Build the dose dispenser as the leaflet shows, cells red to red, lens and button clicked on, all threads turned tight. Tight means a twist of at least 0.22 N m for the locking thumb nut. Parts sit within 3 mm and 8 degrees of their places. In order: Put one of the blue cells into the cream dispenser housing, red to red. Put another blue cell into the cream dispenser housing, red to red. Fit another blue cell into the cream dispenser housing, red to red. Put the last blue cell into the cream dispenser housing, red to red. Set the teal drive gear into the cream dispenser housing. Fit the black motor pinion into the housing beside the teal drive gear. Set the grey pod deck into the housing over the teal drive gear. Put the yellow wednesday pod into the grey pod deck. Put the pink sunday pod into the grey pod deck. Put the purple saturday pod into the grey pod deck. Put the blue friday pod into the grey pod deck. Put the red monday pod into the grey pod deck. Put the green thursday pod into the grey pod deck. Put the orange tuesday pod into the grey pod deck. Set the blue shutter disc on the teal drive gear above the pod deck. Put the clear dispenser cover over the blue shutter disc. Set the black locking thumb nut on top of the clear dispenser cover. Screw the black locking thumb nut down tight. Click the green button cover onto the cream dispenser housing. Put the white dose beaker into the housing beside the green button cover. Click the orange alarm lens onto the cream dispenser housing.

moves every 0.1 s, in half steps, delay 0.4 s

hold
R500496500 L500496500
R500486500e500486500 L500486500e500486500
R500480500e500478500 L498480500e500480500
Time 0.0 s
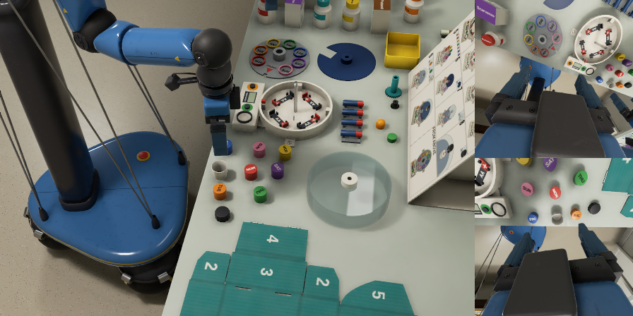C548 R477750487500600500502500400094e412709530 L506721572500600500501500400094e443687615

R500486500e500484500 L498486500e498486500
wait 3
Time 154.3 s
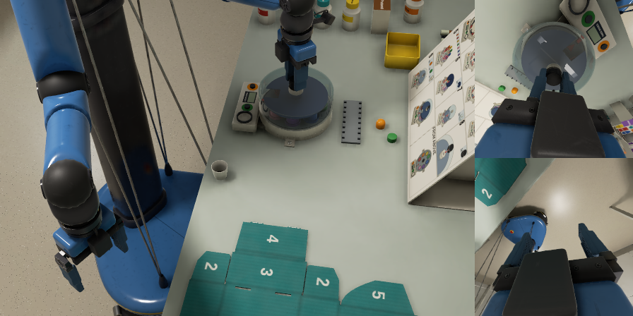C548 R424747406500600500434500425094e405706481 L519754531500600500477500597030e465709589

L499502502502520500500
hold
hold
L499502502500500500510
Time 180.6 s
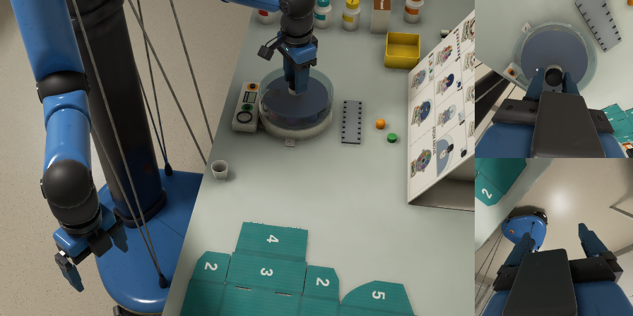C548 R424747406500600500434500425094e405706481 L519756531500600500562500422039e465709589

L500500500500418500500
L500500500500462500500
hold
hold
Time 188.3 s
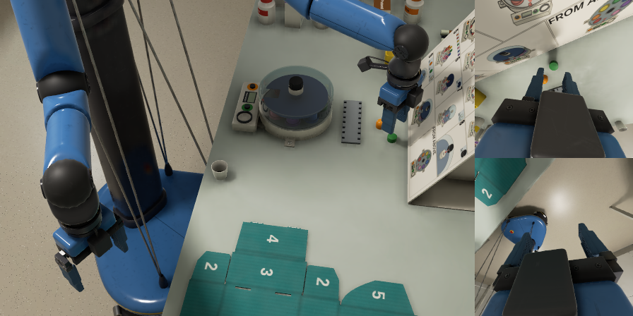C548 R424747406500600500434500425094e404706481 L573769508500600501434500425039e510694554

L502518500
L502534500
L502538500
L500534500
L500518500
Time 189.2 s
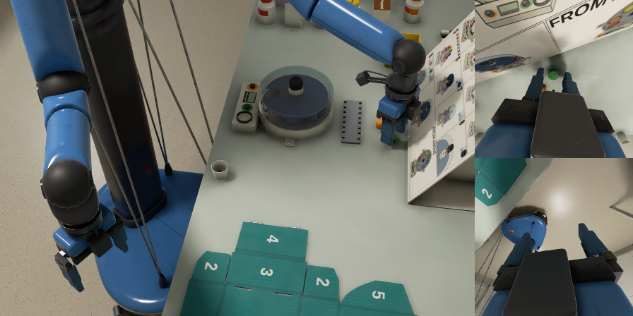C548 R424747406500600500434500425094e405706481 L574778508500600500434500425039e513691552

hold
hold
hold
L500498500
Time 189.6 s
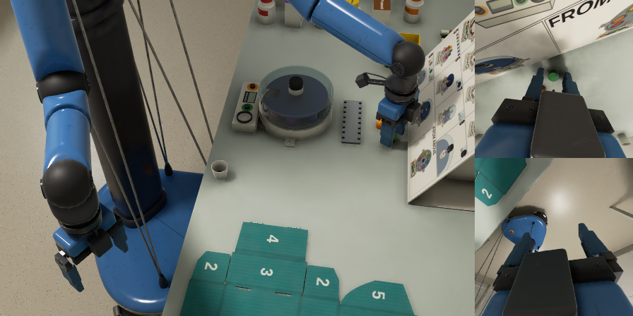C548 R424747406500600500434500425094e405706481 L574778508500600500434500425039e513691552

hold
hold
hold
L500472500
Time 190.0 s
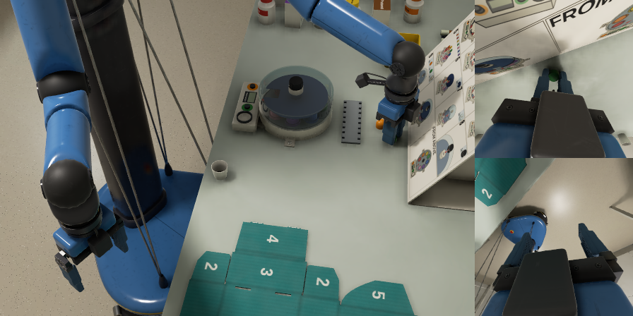C548 R424747406500600500434500425094e405706481 L574778508500600500434500425021e513691552

L500442500
L498420500500498500500
L496406501
L481404507500498500500
L460414513500496502500
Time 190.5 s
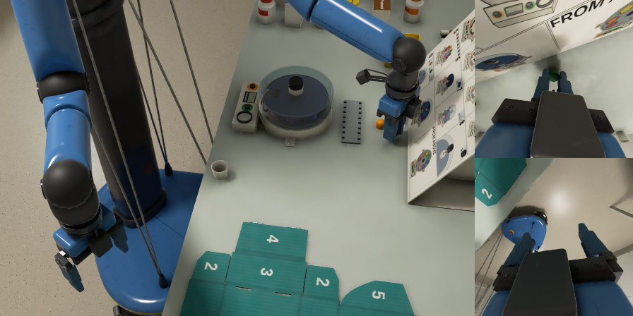C548 R424747406500600500434500425094e405706481 L574772508500600500434500425021e511693553

L433442520500496502500
L411472525
L400490530500496502500
L399498532
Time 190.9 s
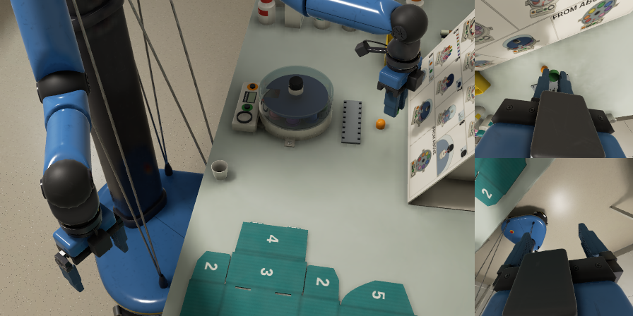C548 R424747406500600500434500425094e405706481 L570752509501600500436500423021e505697557

L399502532500496502500
L398502530
L400502530500496500500
L400502530500496500500
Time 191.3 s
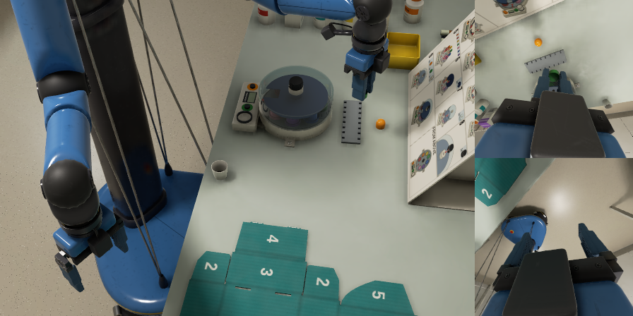C548 R424747406500600500434500425094e404706481 L549748515500600500438500422021e490705567

L400500530
L401500532500496502500
L401500532
L402502529500496502500
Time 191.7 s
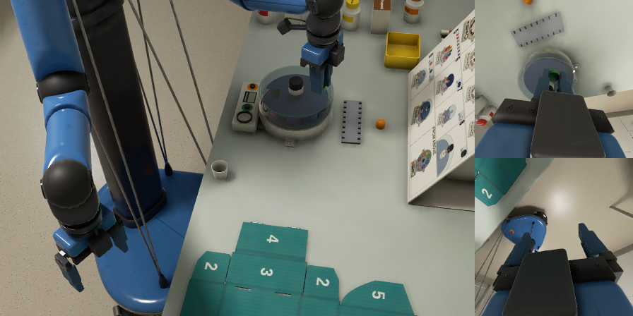C548 R424747406500600500434500425094e404706481 L527748522501600500440500420021e474709579

L404516529
L412532527500498502500
L439552519500496502500
L467568510
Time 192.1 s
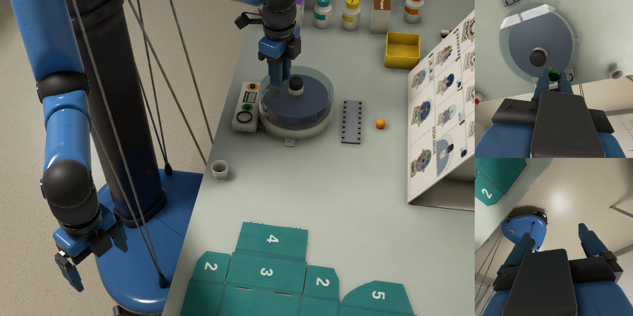C548 R424747406500600500434500425094e404706481 L505748528501600500442500418021e463708594

L486564503498498500500
L496550501
L500528500
hold
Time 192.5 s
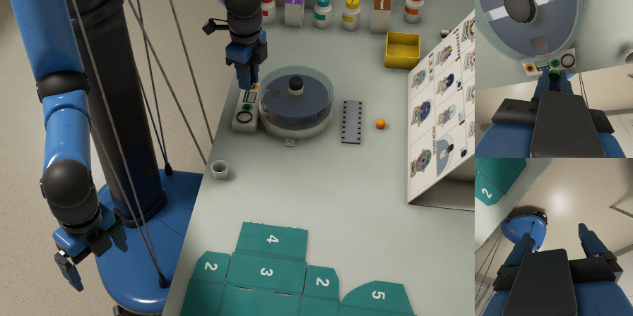C548 R424747406500600500434500425094e405706481 L491759533500600501444501417021e461706606

hold
hold
L500510500
L500520500
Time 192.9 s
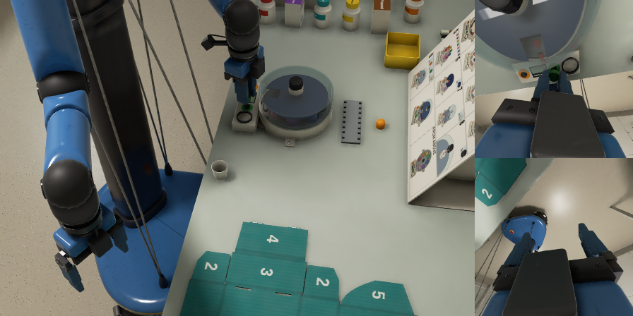C548 R424747406500600500434500425094e405706481 L490766533500600500444500417021e460706607

L500518500
L500512500
L500510500
L500508500
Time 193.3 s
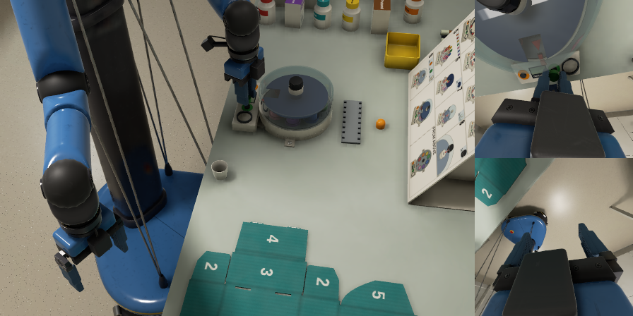C548 R424747406500600500434500425094e404706481 L490768533500600500444500417021e460706607

L500508500
L500508500
L500510500
L500510500
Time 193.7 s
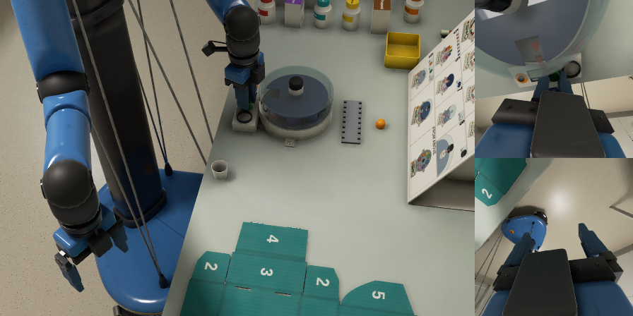C548 R424747406500600500434500425094e405706481 L490770533500600500444500417021e461706607

L500514500
L500518500
L500520502
L500522502
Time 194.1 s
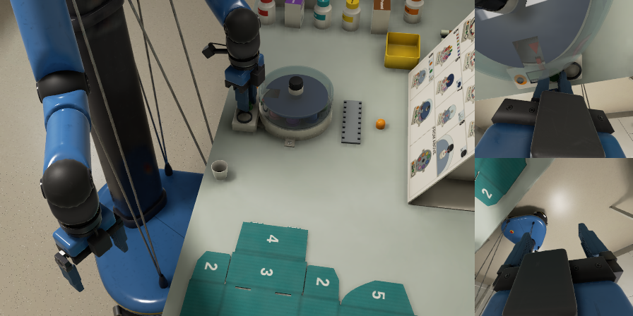C548 R424747406500600500434500425094e405706481 L490771533500600500444500417021e461706607

hold
hold
L500512502
L500504502
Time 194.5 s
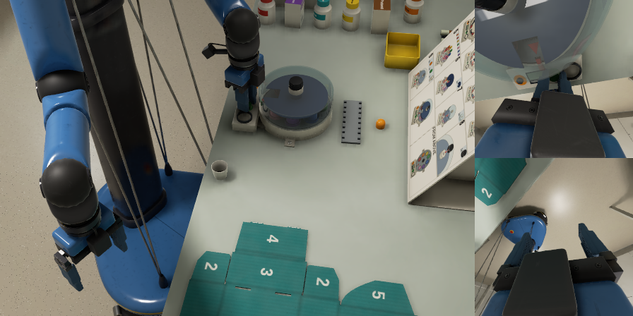C548 R424747406500600500434500425094e404706481 L490772532500600499444499417021e460706607

L500500502
L500498500
hold
hold
L500498500502498500512
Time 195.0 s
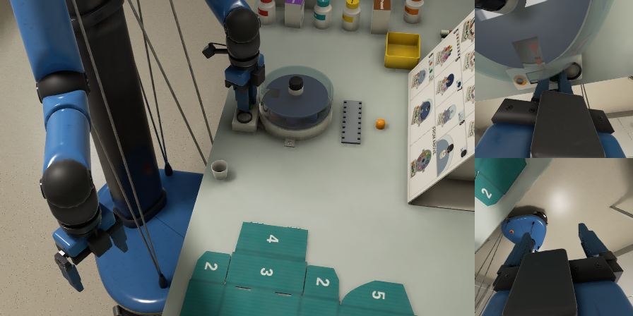C548 R424747406500600500434500425094e404706481 L490772532500600499444499417021e460706607

hold
hold
hold
hold
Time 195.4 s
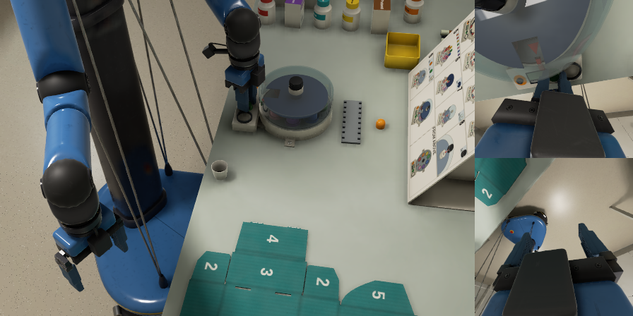C548 R424747406500600500434500425094e404706481 L490772532500600499444499417021e460706607

hold
hold
hold
L500500500500500500479
hold
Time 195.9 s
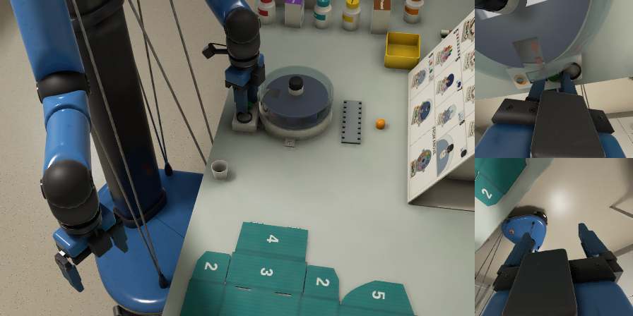C548 R424747406500600500434500425094e404706481 L490771532500600500445500417033e461706607

hold
hold
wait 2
L500496500
L500492500
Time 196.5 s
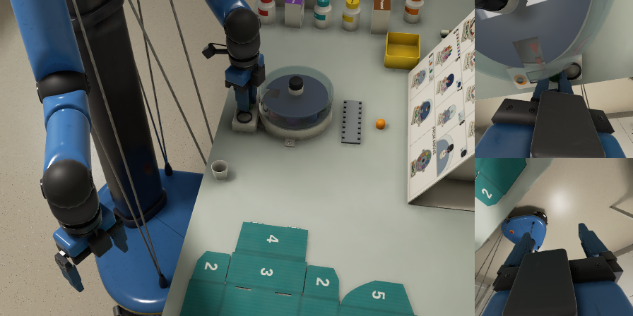C548 R424747406500600500434500425094e405706481 L490771532500600500445500417021e461706607

L500488500
L499486502
L499488502
hold
hold
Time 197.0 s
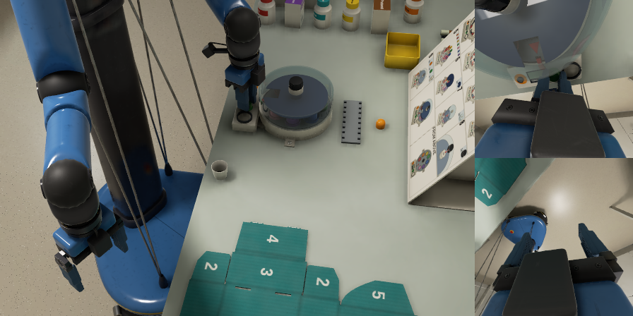C548 R424747406500600500434500425094e405706481 L490770532500600500445500417020e461706607

hold
L501504498
L501508498
L500510500
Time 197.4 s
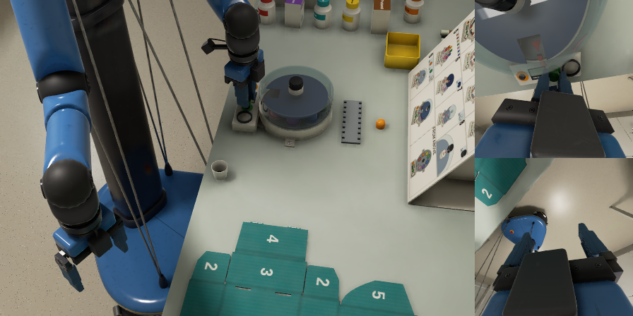C548 R424747406500600500434500425094e405706481 L490768533500600500445500417020e461706607

L500510502
L500510502
L500510500
L500510500
L500512500
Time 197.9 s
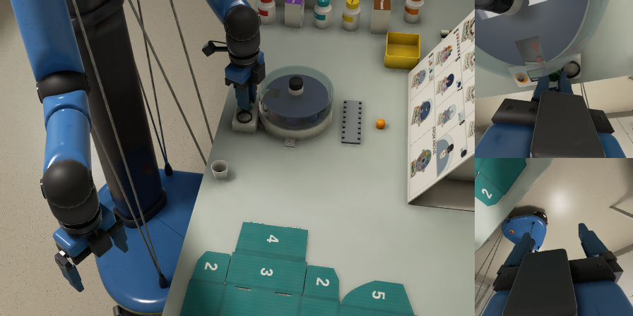C548 R424747406500600500434500425094e405706481 L490770532500600500445500417020e461706607

L500516500
L500520500
hold
L500522502
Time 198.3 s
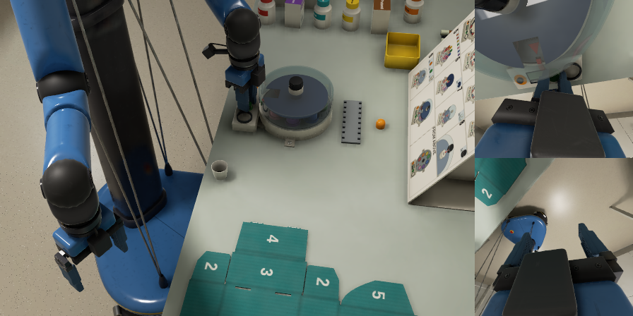C548 R424747406500600500434500425094e405706481 L490772532500600500445500417020e461706607

hold
hold
L500514502
L500506502
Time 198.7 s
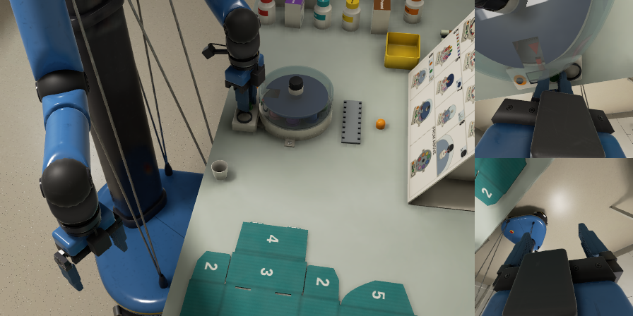C548 R424747406500600500434500424094e404706481 L490772532500600499445499416021e460706607

L500502502
L500500500
L500498500
hold
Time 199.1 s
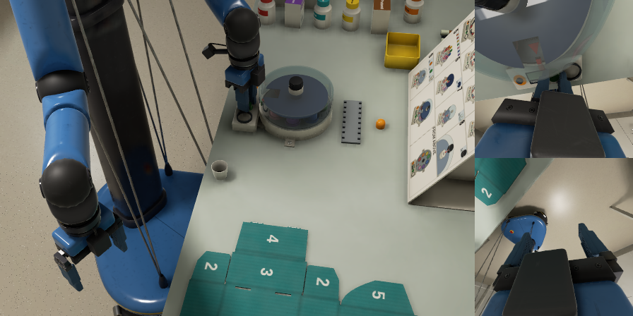C548 R424747406500600500434500425094e404706481 L490772532500600498445499416021e460706607

hold
hold
L500492500
L500484500
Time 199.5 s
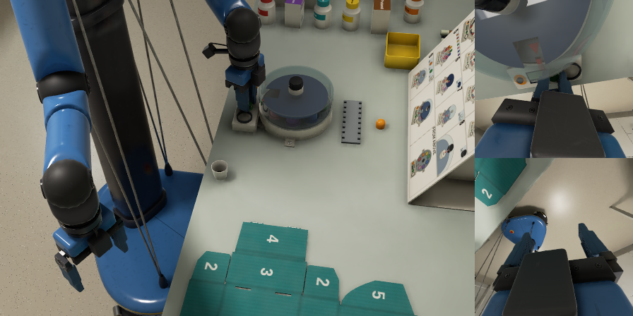C548 R424747406500600500434500425094e404706481 L490771532500600500445500417020e461706607

hold
hold
hold
L500502500
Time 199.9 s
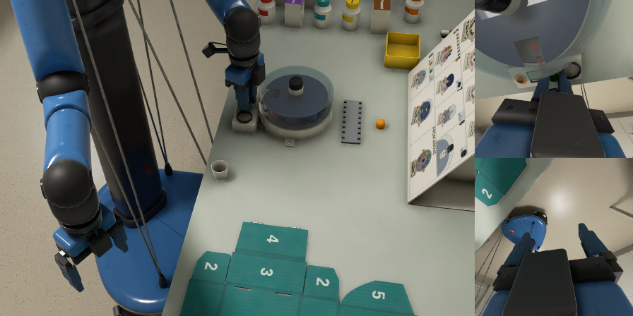C548 R424747406500600500434500425094e404706481 L490770532500600500445500417020e461706607

L500506500
L500510500
L500510500
L500506500
L500504500
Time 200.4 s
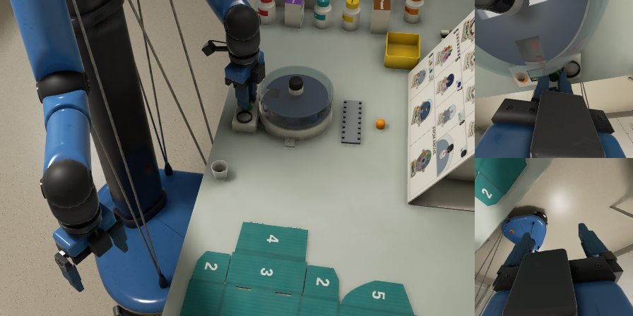C548 R424747406500600500434500425094e405706481 L490770532500600500445500417020e461706607

L500508502
L500512502
L500516502
L500520502
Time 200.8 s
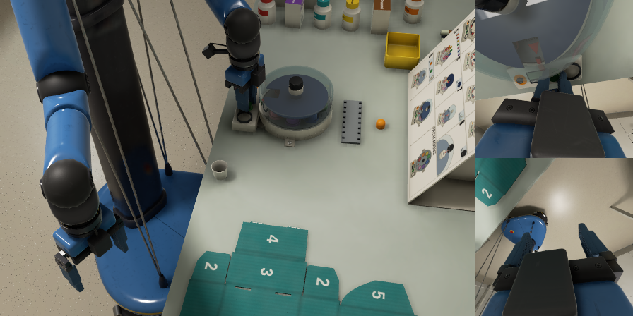C548 R424747406500600500434500425094e405706481 L490771532500600500445500417020e461706607

L500522502
hold
L500522502
hold
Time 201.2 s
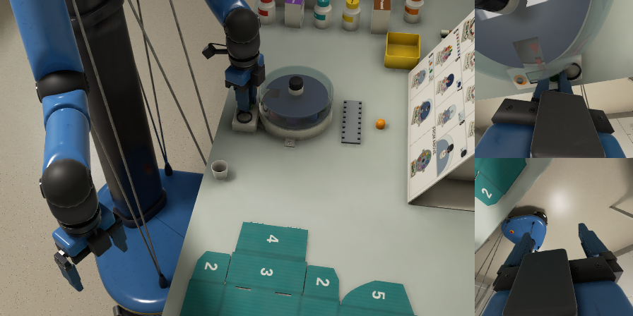C548 R424747406500600500434500425094e404706481 L490772532501600499445500417020e461706606

hold
L500514502
L500506502
L500502502
L500498500
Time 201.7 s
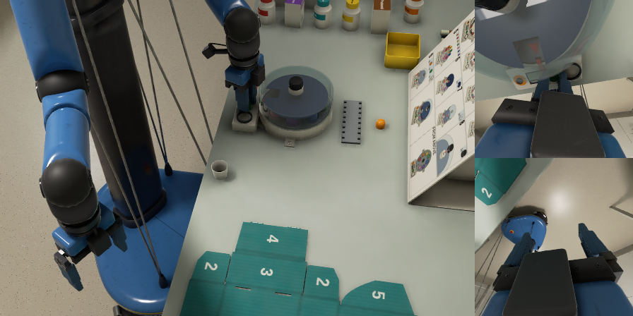C548 R424747406500600500434500425094e404706481 L490772532500600498445499417021e460706607

hold
hold
hold
L500492502
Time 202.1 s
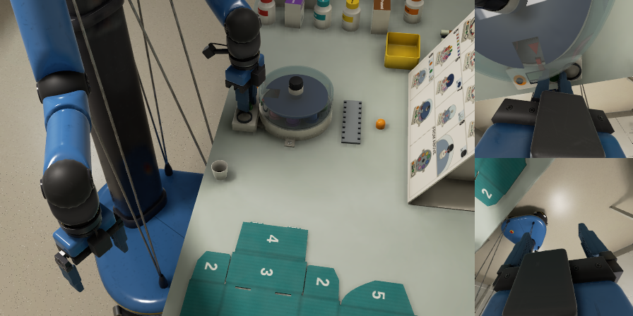C548 R424747406500600500434500425094e404706481 L490771532500600499445499417021e460706607

L500484502
hold
hold
hold
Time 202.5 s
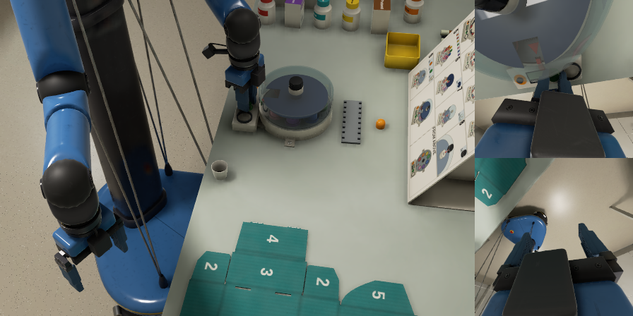C548 R424747406500600500434500425094e404706481 L490771533500600500445500417020e461706607

L500504500
L500508500
L500508500
L500506500500500500512
hold
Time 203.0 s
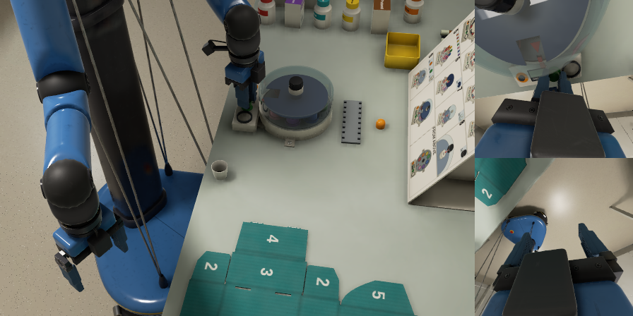C548 R424747406500600500434500425094e405706481 L490769533500600500445500417020e461706607

L500502500
hold
hold
hold
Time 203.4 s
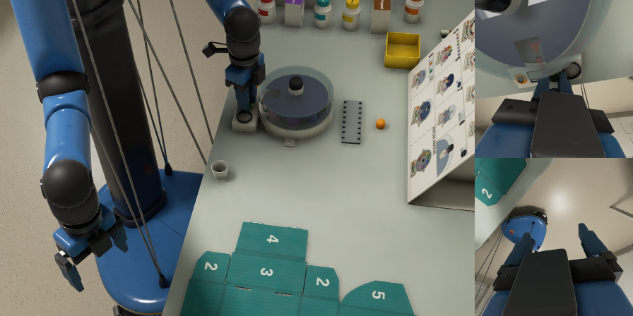C548 R424747406500600500434500425094e404706481 L490771533500600500445500417020e461706607

hold
L500490500
L500482500
hold
hold
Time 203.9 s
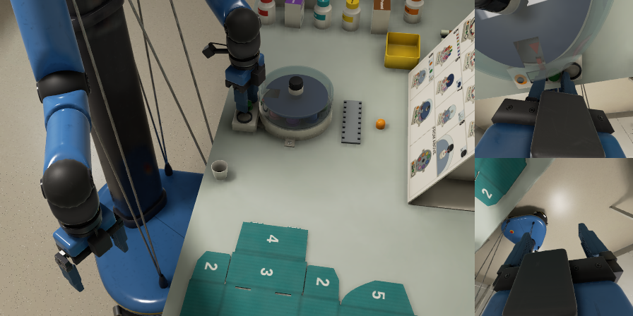C548 R424747406500600500434500425094e405706481 L490771533500600500445500417032e461706607

hold
L500500500500500500474
hold
hold
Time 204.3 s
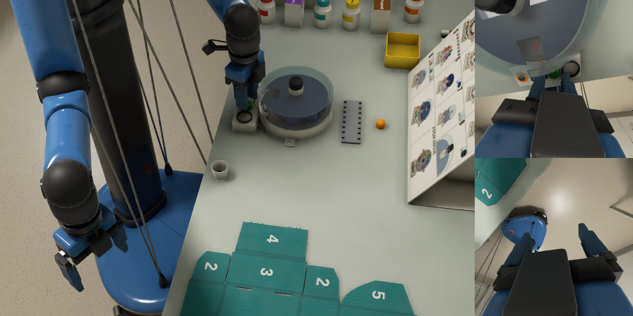C548 R424747406500600500434500425094e405706481 L490769533500600500445500417032e461706607

hold
hold
hold
hold
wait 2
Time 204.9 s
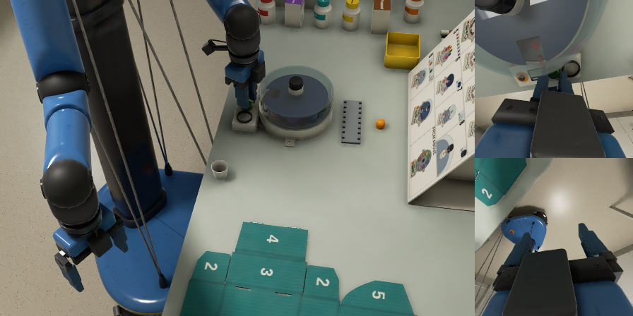C548 R424747406500600500434500425094e405706481 L490769532500600500445500417008e461706607

L498504500
L498508500
L500510502
L500512502
L500516502
L500520502
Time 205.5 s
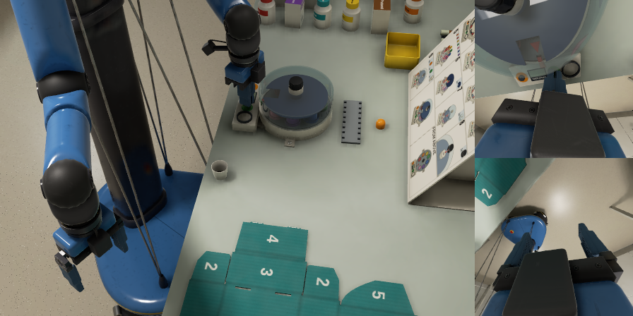C548 R424747406500600500434500425094e405706481 L490770532500600500445500417003e461706607

L500522502
L500524502
hold
hold
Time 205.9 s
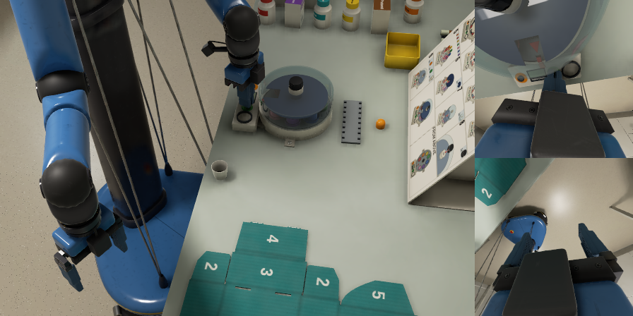C548 R424747406500600500434500425094e404706481 L490770532501600499445500417003e461706607

L500512502502500501500
L500504502
L500496502
L500492502
L500492500
